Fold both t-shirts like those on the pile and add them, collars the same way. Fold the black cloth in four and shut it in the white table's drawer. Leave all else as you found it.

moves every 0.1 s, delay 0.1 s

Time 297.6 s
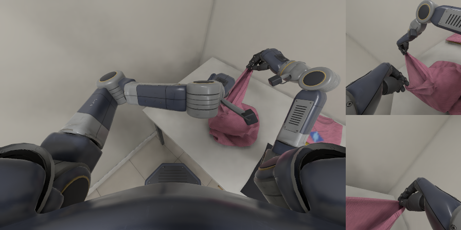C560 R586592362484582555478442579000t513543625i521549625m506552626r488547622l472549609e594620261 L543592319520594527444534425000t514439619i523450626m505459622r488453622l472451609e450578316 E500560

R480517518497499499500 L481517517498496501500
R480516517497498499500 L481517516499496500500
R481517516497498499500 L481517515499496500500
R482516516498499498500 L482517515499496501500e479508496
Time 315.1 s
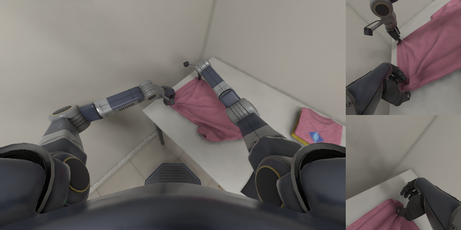C560 R547648412507598517536482591032t515524624i521570625m504570626r488570622l472572609e566601305 L493648355503600504443505418032t515477624i521430625m504430625r488430622l472428609e406596295 E500560

R501483500502499499500e506493502 L499483498
R501482499501498499500e506493502 L499483498500502500500
R505479493501495500500 L502480496501504500500
R510477486500493500500 L506477493501505500500
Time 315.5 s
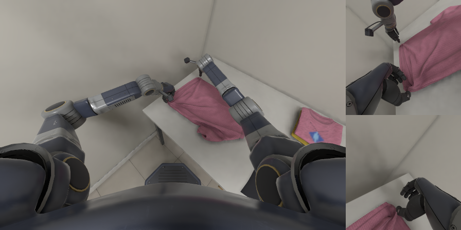C560 R548640412507598519532479592032t515524624i521570625m504570626r488570622l472572609e571600304 L492640354503600504441505420032t515477624i521430625m504430625r488429622l472428609e404592296 E500560

R512475483500492500500 L508475492501506499500
R511475484500492500500 L509475491501506499500
R510476484500492500500 L508475492501506499500e499486506
R509477485500492500500 L507477493501506499500
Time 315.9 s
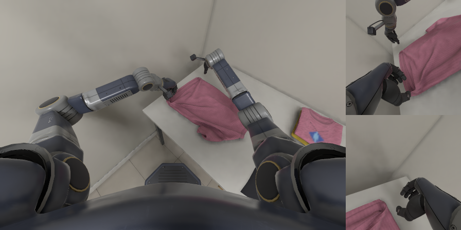C560 R553629405505598521521479595032t515524624i521570625m504570626r488570622l472572609e579602299 L496629351505600506434507425032t515477624i521430625m504430625r488429622l472428609e403586298 E500560

R506485490499495500500 L504485495
hold
hold
hold
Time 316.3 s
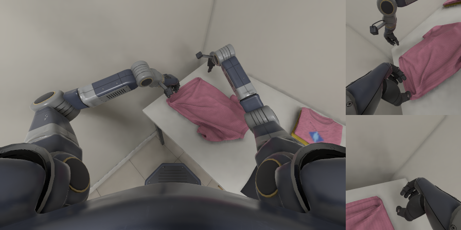C560 R555624402504598520515479597032t515524624i521570625m504570626r488570622l472572609e582602298 L497624350505600506431508428032t515477624i521430625m504430625r488429622l472428609e403585299 E500560

hold
hold
B500500496
R500499499 B500501486
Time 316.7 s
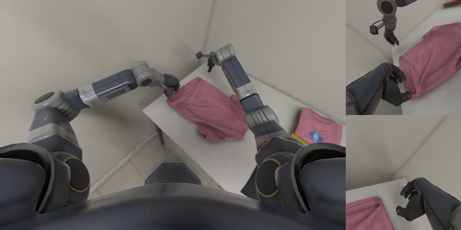C560 R555624402504598520515480597032t515524624i521570625m504570626r488570622l472572609e582602298 L497624350506600506431508428032t515477624i521430625m504430625r488429622l472428609e403585299 E500560

B500502471
B500504457
B500504445
B500505436
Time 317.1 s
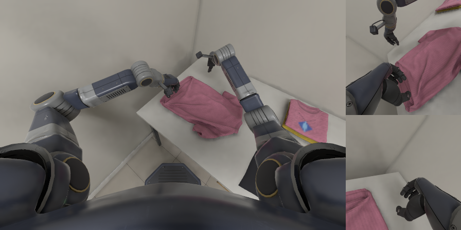C560 R555624402504598520515480597032t515524624i521570625m504570626r488570622l472572609e582602298 L497624350506600506431508428032t515477624i521430625m504430625r488429622l472428609e403585299 E500560

B500505431
B500505430
B501505432
B501505438
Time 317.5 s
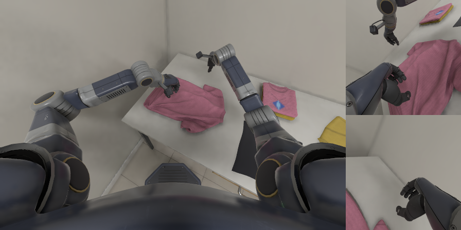C560 R555624402503598520515480597032t515524624i521570625m504570626r488570622l472572609e580602300 L497624350506600506431508428032t515477624i521430625m504430625r488429622l472428609e402585297 E500560

B500504447
B500503459
B500502473
B500501488
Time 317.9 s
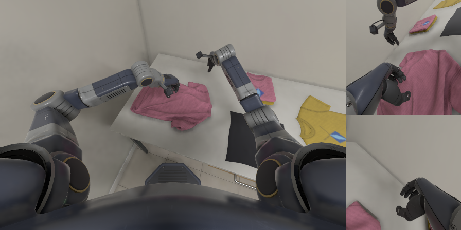C560 R555624402503598520515480597032t515524624i521570625m504570626r488570622l472572609e581602299 L497624350505600506431508428032t515477624i521430625m504430625r488429622l472428609e402585298 E500560

hold
hold
R491505498498500500500t500502500i500499500m500499500r500498500l500498500 L501505488500499500500i500499500m500499500r500503500l500502500 B500500500
R483510497496499501500t501511498i500495499m500496499 L502511477499498501500t500491499i500503500m500502500
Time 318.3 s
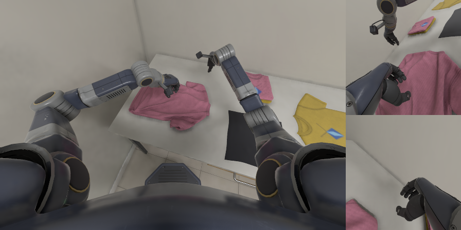C560 R554624402503598520516480597032t515524624i521570625m504570626r488570622l472572609e582602298 L497624350505600506431508428032t515477624i521430625m504430625r488430622l472428609e403585299 E500560

R480512497496499501500t500503500i500498500m500498500l500498500 L502513473498498501500t500497500i500502500r500502500l500502500
R481512498496499500500t501512498i500494499m500496499 L502512473498498501500t500492499i500503500
R480513498496499500500t500499500i500500501m500499500 L502512474499498502500t501482495i500509498m500506499e500508496
R480512497496499501500t499496501i500501501m500501500 L502513474499498502500t500499500i500501500m499500500e499508496
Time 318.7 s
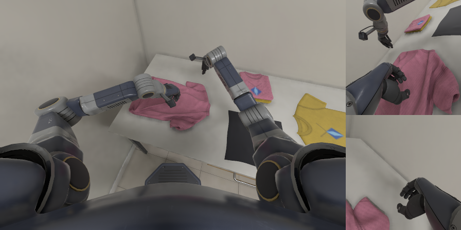C560 R546630401502599513514486598018t516533623i521565625m504566625r488568622l472570609e578602300 L498630338504600504433505426023t515470624i521432625m504432625r488432622l472430609e403589297 E500560

R481512497495499501500m500501501 L502513473498498501500t499508502m500500501e501509496
R481512498495499501500m500501500 L502513473498498501500
R480512498496499501500 L503513474499499501500
R480512497496499500500t500499500 L503513474499499501500t500502500
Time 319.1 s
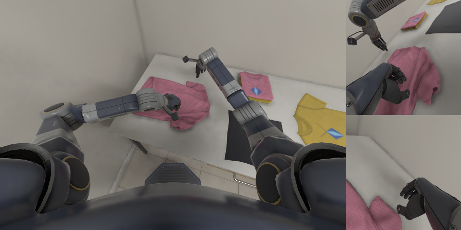C560 R537636400501600506513494599025t515527624i521567626m504567625r488568622l472570609e573601303 L499636327502600502436503424025t515473625i521433625m504432626r488432622l472430609e403593295 E500560

R480512497496499500500 L502513474498498502500
R482512498496499501500 L502513476
R489513498 L501514484499499501500e502507496
R496515499 L500515494e500504496
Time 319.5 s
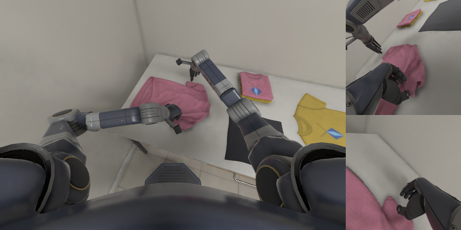C560 R529642400500600500511500599026t515526624i521567626m504567625r488568622l472570609e567601305 L500642317500600500437500422026t515474624i521433625m504432626r488432622l472430609e405599292 E500560

R500516499 L500516499e500505495
R501516499 L500516500e500506495
R501516498 L500516499e500506495
R500514499 L500514499e500505496
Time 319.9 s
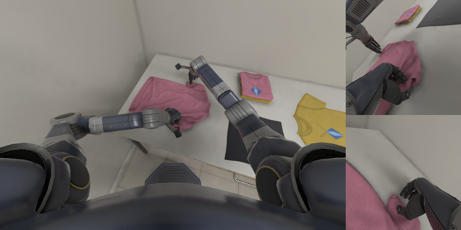C560 R529650399500600500511500599026t515526624i521567626m504567625r488568622l472570609e565603304 L500650316500600500438500422026t515474624i521433625m504432626r488432622l472430609e405603289 E500560

R500508499 L500509499e500503497
Le500501499
hold
Li500500501
hold
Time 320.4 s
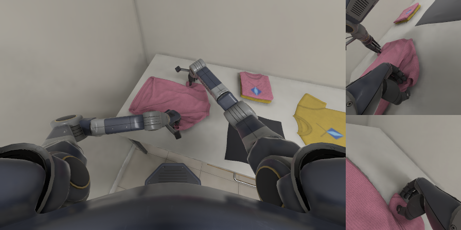C560 R529652400500600500511500599026t515526624i521567626m504567625r488568622l472570609e564604304 L500652316500600500437500422026t515474624i521433625m504433626r488432622l472430609e405603288 E500560

hold
R500501499 L500501499i500499500
R500502499 L500502499
R500503498 L500502499
R500503499
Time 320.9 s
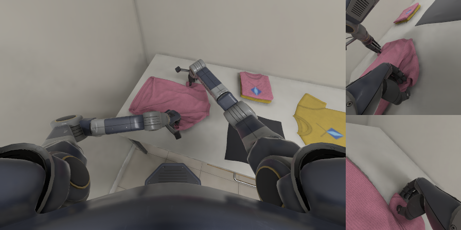C560 R529653400500600500511500599026t515527624i521567626m504567625r488568622l472570609e564604304 L500653316500600500437500422026t515474624i521433625m504433626r488432622l472430609e405604288 E500560

R500503499 L500502499
Li501499500m499500499
Rt501499501 L500502500
hold
Rt502499501 L500502499
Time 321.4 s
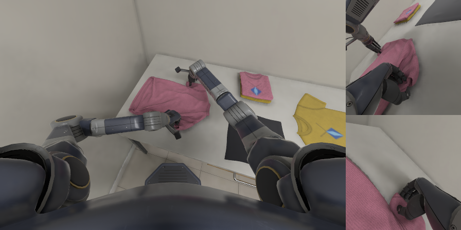C560 R529653400500600500511500599026t514527624i521567626m504567625r488568622l472570609e564604304 L500653317500600500438500422026t515474624i521433625m504433625r488432622l472430609e405604288 E500560

Lm500500501
Li500499501
Rt502498500
Rt502504500i500494500m500496500r500495500l500496500 Lt500496500i500502500m500504500r500504500l500504500
R500504498t501505500r500494500l500495500 Lt500495500i500505500m500505500r500505500l500505500
Ri500493499m500496500r500494500l500495500 Lt500495500i500505500m500506500r500505500l500505500
Rt501505500i500493500m500496501r500494500l500494500 L500502500t500496500i500505500m500506500r500505500l500506500
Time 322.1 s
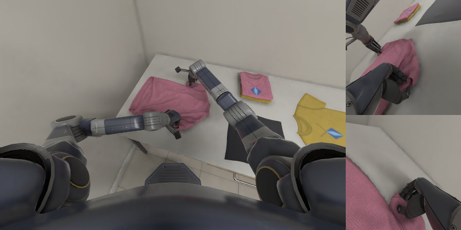C560 R528653400500600500511500599021t514528625i521563626m504565625r488564622l472567609e564604304 L500653317500600500438500422020t515471624i521435625m504436626r488435622l472433609e405604288 E500560

Rt501506500i500494500m500496500r500494500l500494500 L500503500t500496500i500506500m500506500r500505500l500506500
R501503499i500495500m500495500r500494500l500494500 Lt500496500m500506500r500505500l500506500
Rt501506500i500493500m500494500r500494500l500494500 L500502499t500496500i500506500m500506500r500505500l500506500
Rt501507500i500494500m500495500r500494499l500494500 Lt500495500i500506500m500506500r500505500l500506500
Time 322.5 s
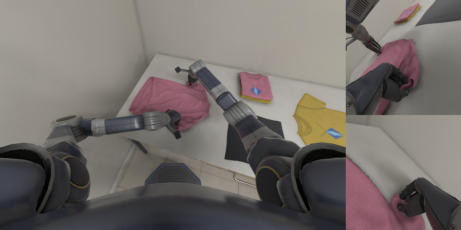C560 R528653400500600500511500599010t514533625i521556626m504560625r488557622l472560609e564604304 L500653317500600500438500422009t515466624i521441626m504443626r488441622l472440609e405604289 E500560

Rt501507500i500493499m500495500r500494499l501494500 Lt500495500i500506500m500506500r500506500l501506500
Rt501508499i500494498m500494500r500494500l501494500 L499503498t500495500i500506500m501506500r500506500l501506500
Rt501503499m500495500l500495500 Lt500494500i500507499m501506499r500506500l500505500
Ri500498499m500494499 L500504499t500492500i499505499r500505500
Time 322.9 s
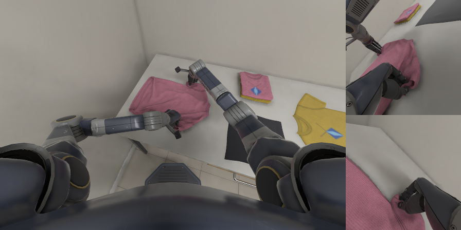C560 R528653400500600500511500599001t514536626i521550626m504553626r487550622l472552610e564604304 L500653317500600500438500422000t515463625i522446626m504449626r488448622l472448610e405604289 E500560

Rt501512496i499495498m500498498 Lt501490497i499506498m500504498
Rt503526491i499489496m500496497 Lt502476490i498513495m500508496
Rt505538483i498483492m501493496 L499503499t504461482i497521490m501511494
Rt506540480i497481490m501492495 L499502499t505458480i497524489m502512494
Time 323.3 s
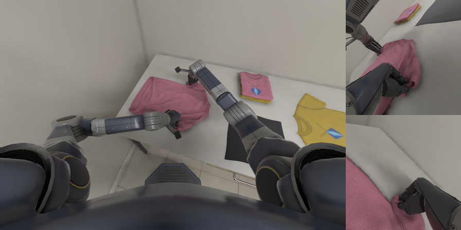C560 R528653400500600500511500599000t514538625i522549625m504550625r487547622l472549610e564604304 L500653317500600500437500422000t515462626i521449626m503452626r488453622l472451610e405604289 E500560

Rm501491495 Lm502510494
R501504499t506537481i497479490
L501503499
R501504498 L501503500
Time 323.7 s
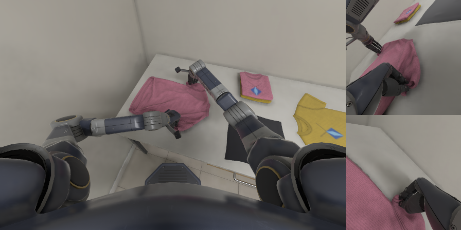C560 R528653400500600500511500599000t513540625i522551626m505551625r487547622l472549610e564604304 L500653317500600500438500422000t515460626i522448626m504453626r488453622l472451610e405604289 E500560

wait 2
R501505498 L501502500
hold
R501505497 L501503501
hold
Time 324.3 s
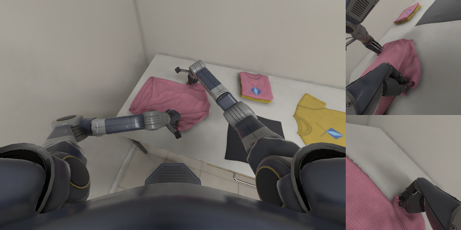C560 R528653400500600501511499599000t513540625i521550626m505551625r487547622l472549610e564604304 L500653317500600500437500422000t516460626i522448626m505453626r488453622l472451610e405604289 E500560

hold
hold
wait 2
R503499499500501500500 L500497498
R504493500501501499500 L499491496500501500500
